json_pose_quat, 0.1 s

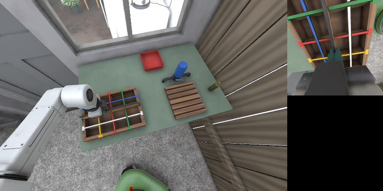R 520 477 87, 0 0 -100, -75 -67 0, 5. Base. Head 27 67. Camera 494 221 644, 34 17 -92, 45 -89 0
{"arm": {"position": [0.520, 0.477, 0.087], "rotation": [0.000, -0.913, 0.408, -0.002], "gripper": 0.005}, "base": [0.000, 0.000, 0.000], "head": [0.465, 1.176]}

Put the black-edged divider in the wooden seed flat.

{"arm": {"position": [0.520, 0.476, 0.082], "gripper": 0.000}, "head": [0.462, 1.176]}
